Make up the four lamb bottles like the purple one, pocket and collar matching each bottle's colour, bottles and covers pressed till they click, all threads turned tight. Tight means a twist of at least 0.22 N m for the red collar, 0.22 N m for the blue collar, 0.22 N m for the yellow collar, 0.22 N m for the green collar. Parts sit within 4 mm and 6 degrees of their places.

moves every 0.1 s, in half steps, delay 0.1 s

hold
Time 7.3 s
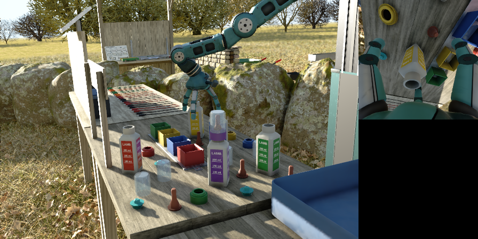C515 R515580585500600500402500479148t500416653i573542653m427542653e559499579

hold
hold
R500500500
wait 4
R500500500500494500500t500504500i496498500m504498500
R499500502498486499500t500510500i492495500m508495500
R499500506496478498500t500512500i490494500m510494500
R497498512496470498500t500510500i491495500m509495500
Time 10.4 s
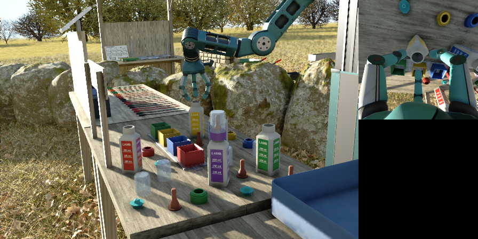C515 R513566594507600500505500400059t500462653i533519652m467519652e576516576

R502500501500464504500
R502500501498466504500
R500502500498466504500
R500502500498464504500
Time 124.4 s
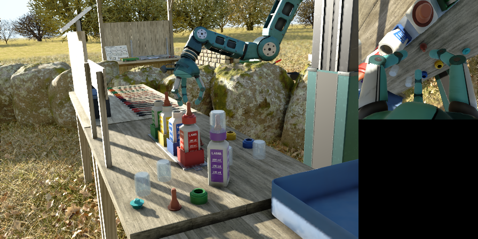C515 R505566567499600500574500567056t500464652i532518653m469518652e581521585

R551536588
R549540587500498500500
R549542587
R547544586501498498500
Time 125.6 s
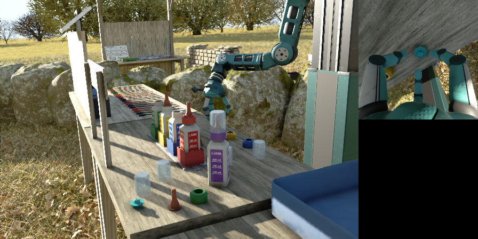C515 R535596618500600500573500568056t500464652i532518653m469518652e604528597

hold
hold
hold
R501518498t500503500i497499500m502499500
R498534499t500505500i496497500m504498500
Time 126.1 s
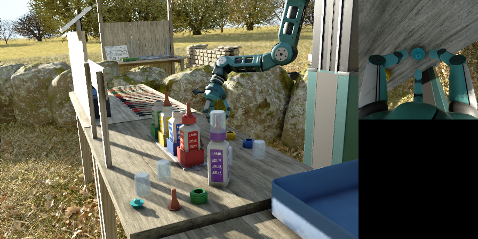C515 R535598619500600500574500567056t500464652i532518653m469518652e604528597

R498532499t500505500
R500524500t500505500i496497500m504498500
R500514500t500505500i496497500m504498500
R500504500t500505500i496497500m504498500
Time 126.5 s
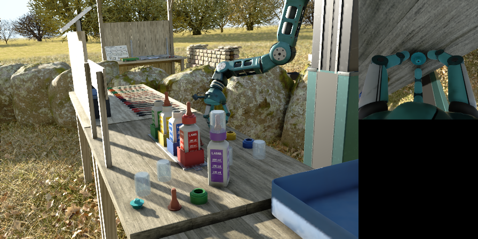C515 R535605619500600500574500567046t500470652i527516653m472516652e602528598

Rt500505500i496497500m504498500
Rt500505500i496497500m504498500
Rt500505500i496497500m504498500
R500500500501500498500t500505500i495497500m504498500
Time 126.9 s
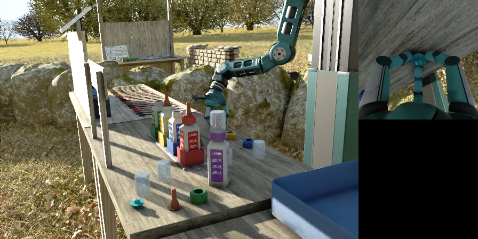C515 R535605619500600500574500567035t500476652i523513653m477513652e602528598

Rt500501500i498499500m501500500
Rt500505498i493496497m506497498
Rt500510495i487493493m512493494
Rt500511495i486492493m513492494
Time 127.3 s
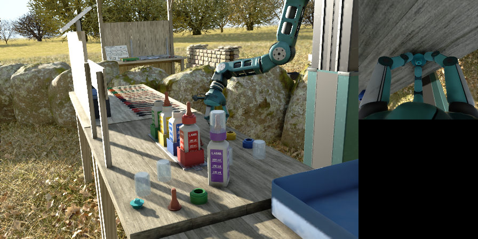C515 R535605619501600500574499567030t500478653i521512653m479512652e602527598

R500500500t500505498i493496497m506496497
Rt500501500
R500500500i494497498m506497498
R501496498t500502499i493496497m507496497
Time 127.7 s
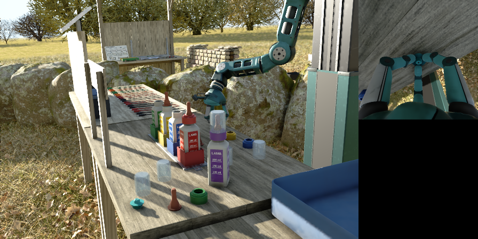C515 R535605619501600500574499567021t500484650i517510651m482511651e602527598

R501490498t500503499i492495497m508495497
R500482500t500504498i491495496m509495496
Rt500505498i490494495m510494495
R502496501t500506497i489494494m511494494
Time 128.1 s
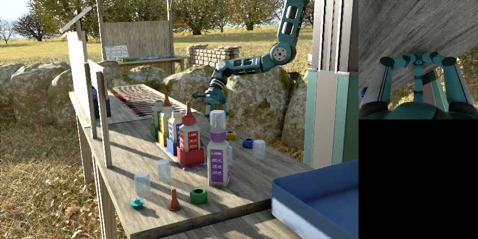C515 R535602619501600500574499567021t500484650i517510651m482510651e603528598

Rt500507497i488493494m512493494
hold
R498496499
R496482494
R491468485500498500500
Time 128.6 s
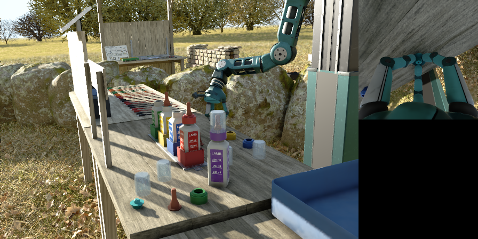C515 R535602619501600500574499567021t500484650i517510651m482510651e603528598

R479454467
R469444447500498500500
R463442434500498500500
R460444428500498500500
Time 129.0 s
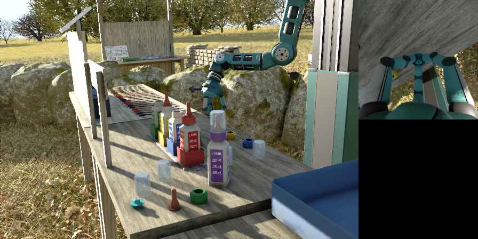C515 R532594614501600501574499568021t500484650i517510651m482510651e603528596

R457446424
R457450424
R455450424
R455452424
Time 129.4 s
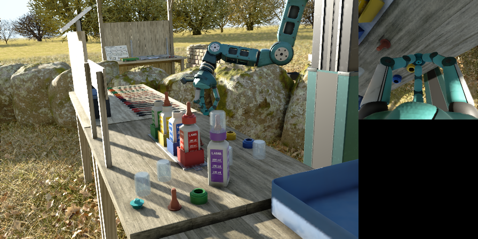C515 R522580596501600501573499569021t500484650i517510651m482510651e599527593

R456454422
R456454422499502502500
R456456422
R454458421500502500500
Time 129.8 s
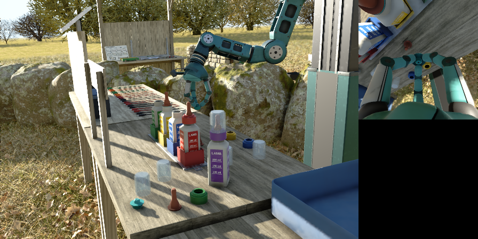C515 R512570578500600501573499568021t500484650i517510651m482510651e589525590

R452460420500504500500t500503498i492496496m507496496
R452464420
R455474419t500503499
R457484424
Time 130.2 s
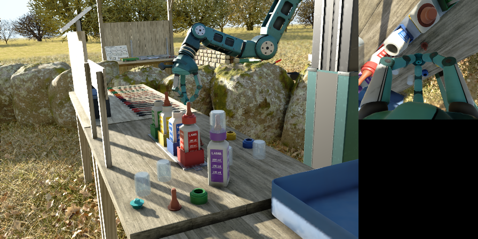C515 R501561561501600501575499567021t500484650i517510651m482510651e577519583

R468504444i492495496m508495497
R479518467497498501500t500505498i490494495m510494496
R492514488t500506497i489493494m511493495
R499504497t500505497i490494495m510494495
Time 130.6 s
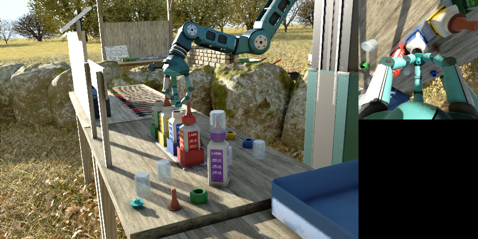C515 R494561548501600501574499567021t500484651i517510651m482510651e570514577

Rt500503498i492496496m507496496
hold
R500502500
R498508499t500503499
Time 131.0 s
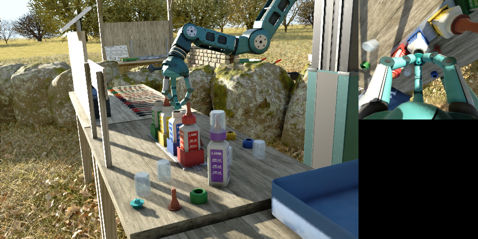C515 R494562548500600500574500567021t500484650i517510651m482510651e570514576

R497516501
R499520502
R500522500
R500520500
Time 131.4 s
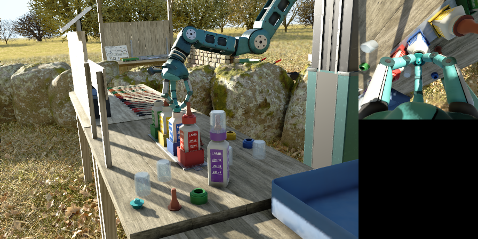C515 R494565548500600500574500567021t500484650i517510651m482510651e570514577

R501518498
hold
Rt500504498i491495496m508495496
Rt500505498i490494496m510494496
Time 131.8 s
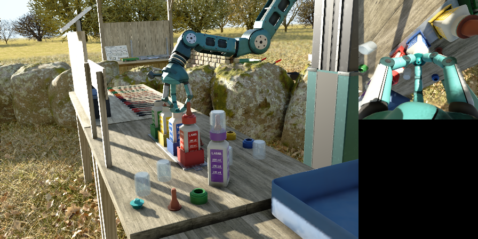C515 R493568548500600500574500567021t500484650i517510651m482510651e570514577

Rt500506497i488493494m511494495
Rm512493494
Rt500501498i493496496m507496496
Rt500492501i503502500m498501500
R503502499t500485502i510506501m491505501
R502496501t500485503i511506502m490506502
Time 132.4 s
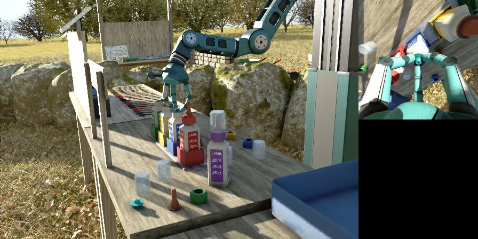C515 R493568548500600500574500567024t500480650i518510651m482511651e570514577

R502480501500502500500i511507502m491505502
R504466506500504500500i504503501m496502501
R518464528500510500500
R534476552500518500500i499500500
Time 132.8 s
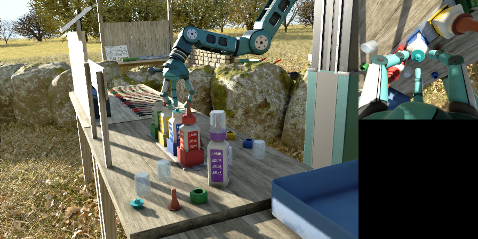C515 R495563549500600500576500566048t500468653i529516653m472516653e570515577

R546506570500520500500
R550538574500520500500
R552564562501520498500
R549582543503522499500
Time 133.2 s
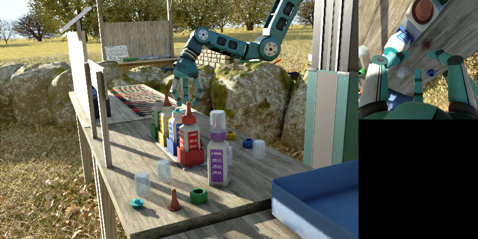C515 R505567564500600500585500553048t500468653i528516653m472516653e582521583

R542590525502522501500
R532588512500520500500
R519572506500512500500
R507550503502506501500
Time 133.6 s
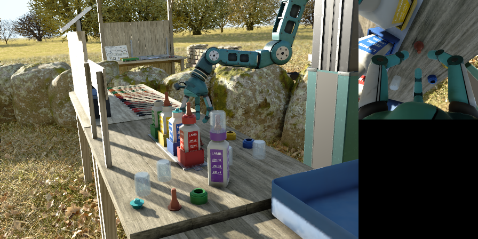C515 R513586568501600500592499540048t500468653i528516653m472516653e594526586

R502526501
hold
hold
hold
R500518500t500506500i495497500m505497500
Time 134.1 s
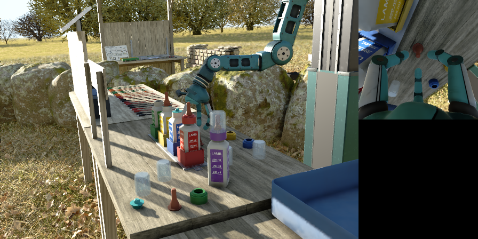C515 R514590569500600501592500538048t500468653i528516653m472516653e595526586

R500538500t500512500i490494500m510494500
R498542499t500513500i489494500m511494500
R498534499t500513500i489494500m511494500
R500522500t500506500i492495500m508495500
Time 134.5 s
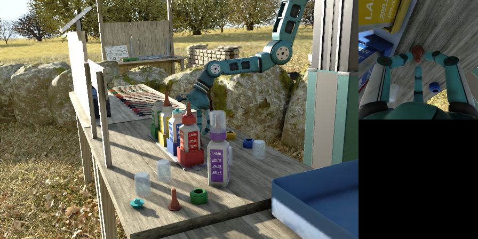C515 R514597569500600501592499538029t500478653i520512653m480512653e593526586

R502512501t500505498i494497497m506497497
R500506500t500503499i498499499m502499499
R500500500t500501500i499499500m501499500
R500482500t500503499i495497499m505497499
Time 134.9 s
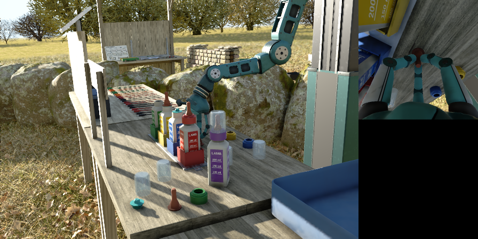C515 R514600569500600501592499538012t500486652i512507651m488507651e593526585

R501462498t500506497i492495496m509495496
R500434496498498499500t500505498i494497497m506496497
R497412492498494499500
R492404488500492500500i494497497m506496497
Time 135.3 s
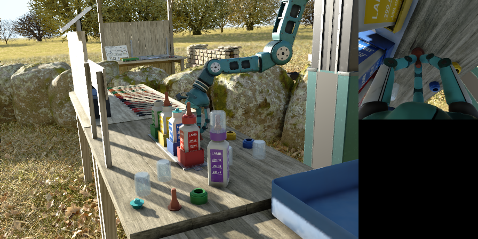C515 R513592568500600500592500539009t500487652i511506652m489506652e594526586

R486402481500490500500t500505498i493496497m507496496
R477402473501490498500t500506497i492495496m508495495
R470406465501490498500
R459414458500490500500
